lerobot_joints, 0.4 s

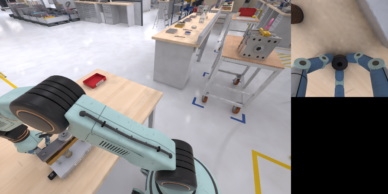R joints -14 39 74 -3 57 -89, 567 145 876, 1 0 -100, -25 97 0, 29, tips 0 -22 147, 20 12 146, -19 11 147. Torso joints 216. Base. Head -66 45. Camera 8 135 1467, 29 -65 -70, -92 -40 0
{"j1.pos": -13.9, "j2.pos": 38.8, "j3.pos": 73.5, "j4.pos": -2.8, "j5.pos": 57.5, "j6.pos": -89.4, "grip.pos": 20, "thumb_x.pos": 0.0, "thumb_y.pos": -22.2, "thumb_z.pos": 146.8, "index_x.pos": 20.1, "index_y.pos": 11.8, "index_z.pos": 146.4, "middle_x.pos": -19.0, "middle_y.pos": 10.9, "middle_z.pos": 146.9, "t1.pos": 215.7, "forward.pos": 0.0, "left.pos": 0.0, "turn_left.pos": 0.0, "pan.pos": -66.2, "tilt.pos": 44.5}

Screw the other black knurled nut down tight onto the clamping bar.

{"j1.pos": -13.9, "j2.pos": 38.6, "j3.pos": 73.5, "j4.pos": -2.8, "j5.pos": 57.7, "j6.pos": -89.4, "grip.pos": 8, "thumb_x.pos": 0.0, "thumb_y.pos": -14.8, "thumb_z.pos": 143.8, "index_x.pos": 10.9, "index_y.pos": 6.7, "index_z.pos": 142.3, "middle_x.pos": -8.9, "middle_y.pos": 5.0, "middle_z.pos": 141.8, "t1.pos": 215.7, "forward.pos": 0.0, "left.pos": 0.0, "turn_left.pos": 0.0, "pan.pos": -66.2, "tilt.pos": 44.5}
